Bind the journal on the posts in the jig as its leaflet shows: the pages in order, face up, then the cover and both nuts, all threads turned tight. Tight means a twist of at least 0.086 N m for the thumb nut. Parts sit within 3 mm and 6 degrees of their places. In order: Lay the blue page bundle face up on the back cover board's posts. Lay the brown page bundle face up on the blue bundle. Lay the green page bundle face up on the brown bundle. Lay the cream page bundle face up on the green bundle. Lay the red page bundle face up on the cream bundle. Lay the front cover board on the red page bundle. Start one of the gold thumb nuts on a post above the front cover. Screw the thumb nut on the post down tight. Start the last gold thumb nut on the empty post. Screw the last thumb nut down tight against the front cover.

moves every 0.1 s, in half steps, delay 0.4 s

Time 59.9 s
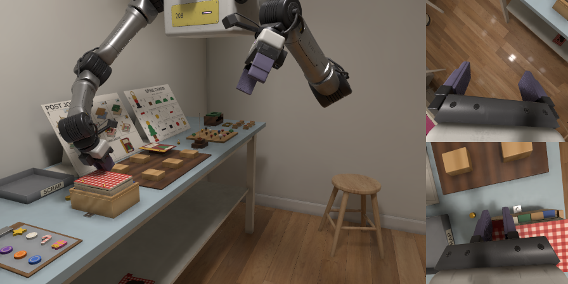C516 R413590497523582552591500458023e392516546 L519520430460583462484534593094e587526495

hold
hold
hold
hold
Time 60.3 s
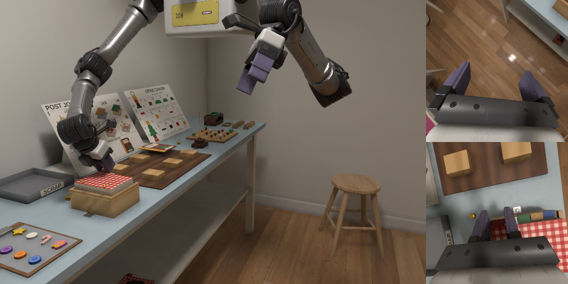C516 R413591497524581553591500458032e393516545 L519520430459583462484534593094e587526495

R500478500
R500454500
R497432501
R500416500
R500408500e450454503
R500404500e439430490
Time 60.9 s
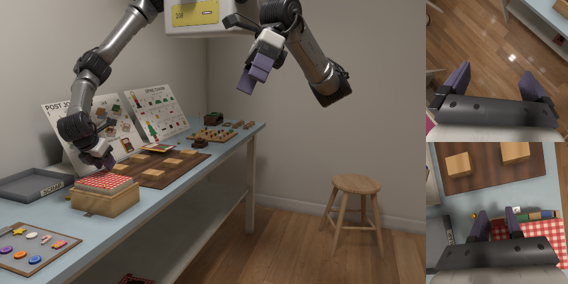C516 R413587497524581553591500458033e392515545 L519520430460583462484534593094e587526495

R498404499e444426488
R500410500e453432489
R502422501e466446492
R499436502e474454494
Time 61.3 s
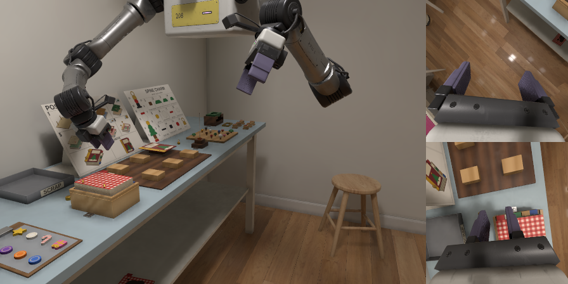C516 R413566497524582552591500458033e379504548 L519520430459583462484534593094e587527495

R500454500e482462494
R500470500e488472493
R500486500
hold
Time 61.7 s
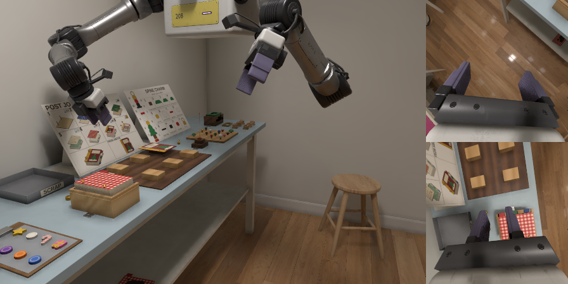C516 R413551497524582553591500458033e372494546 L519520430459583462484534593094e587527495

hold
hold
R502500501
R501502505502500497500
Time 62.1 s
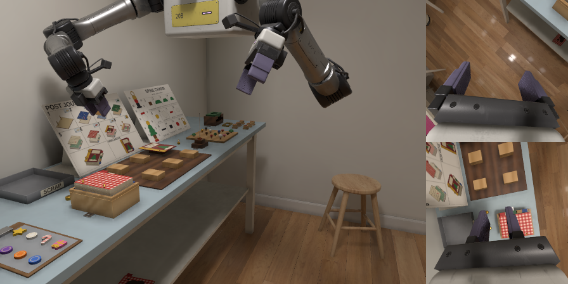C516 R413545497524581553591500458033e369488545 L519520430459583462484534593094e587527495

R504504514506500494500
R506506525508502491500
R509506536511504485500
R511506545516506481500
R513506554519508476500
R515506562521510473500
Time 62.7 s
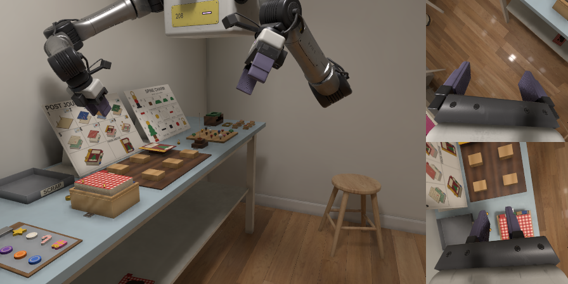C516 R414546499526580554591499458033e369489546 L519520430459583462484534593094e587527495

R517502570523512469500
R520498577526512464500
R520492581526514460500
R518486585528518456500
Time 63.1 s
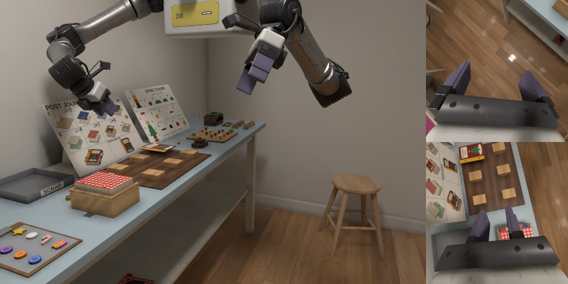C516 R416547510541567562588490453033e368494556 L519520430459583462484534593094e587527495

R517480586529520454500
R514472587531522451500
R511464585532524449500
R503458583531528446500e509508600
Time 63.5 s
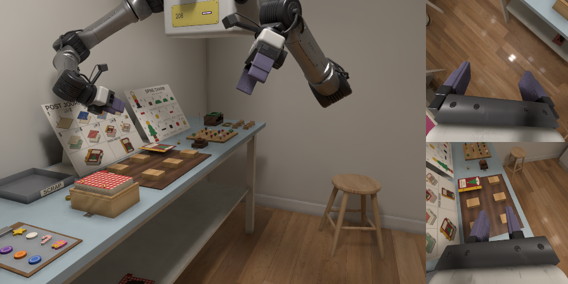C516 R421546527563540566577476441033e367499571 L519520430459583462484534593094e587527495

R498452580531530446500e511500604
R490446577532534445500e511488604
R479442571531538444500e509476603
R470440563531542446500e510468598
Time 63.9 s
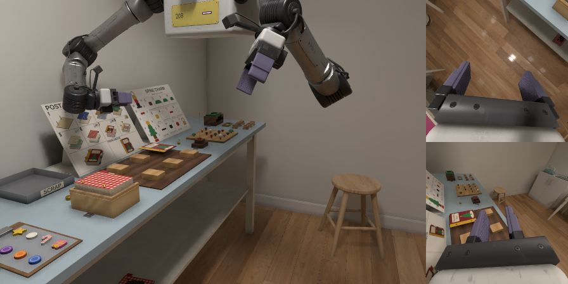C516 R424540543580504560558467425033e368501586 L519520430459583462484534593094e587527495

R465442549531544451500e510462589
R466450526534544453500
R466460503538542455500
R462470489540540456500
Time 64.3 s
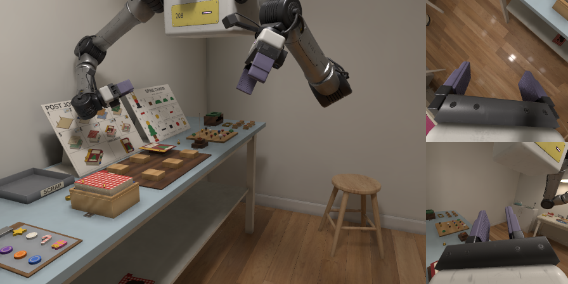C516 R421527562583453529517471406033e371497613 L519520430459583462484534593094e587527495

R454480487542540455500
R446490489542540455500
R441500494542540455500
R436510499544540456500
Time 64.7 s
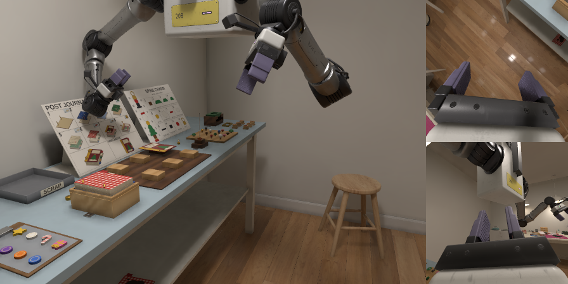C516 R414518566568427493483493402033e372491624 L519520430459583462484534593094e587527495

R431522506543540458500
R439536518542540455500
R457556530546542453500
R482576547550544450500
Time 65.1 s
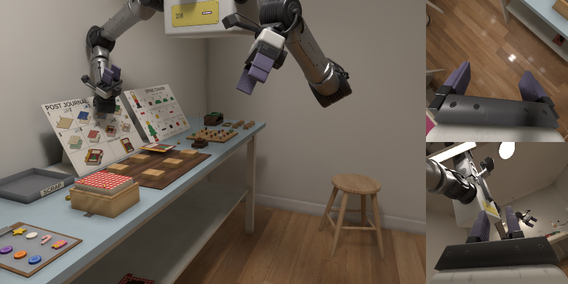C516 R403515564532418452459533415033e374486631 L519520430459583462484534593094e587527495

R501590566553544452500
R522596582555540453500
R550584589552528459500
R578560580539512469500e534506534
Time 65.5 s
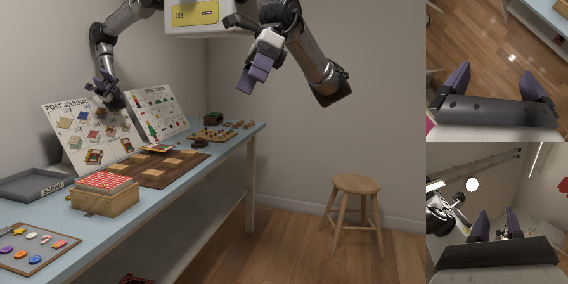C516 R390525570481440422456576452033e377481638 L519520430459583462484534593094e587527495

R591536570525498477500e536508533
R594520562517494482500e533504531
R587510558515494483500e532504528
R584504554515494483500e531500527
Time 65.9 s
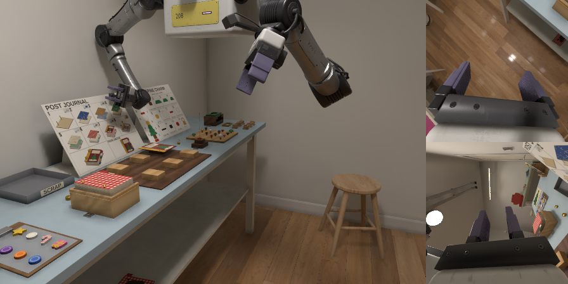C516 R397544587448484416478597495033e383482645 L519520430459583462484534593094e587527495

R579498551514494485500e530498524
R573494550511494485500e528498523
R568492547510494487500e526496522
R562490541512496488500e525494521
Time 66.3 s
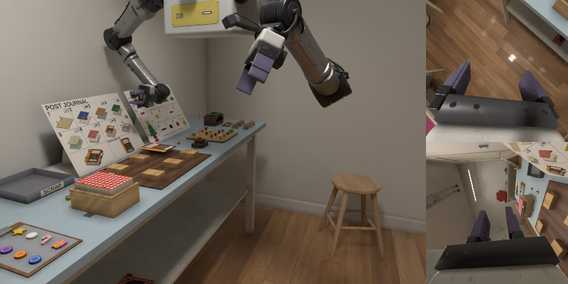C516 R417548601450503413493599508033e390483651 L519520430459583462484534593094e587527495

R554488534509498489500e522494518
R547488530508498491500e519494516
R541488529507498492500e517492515
R535488523504498493500
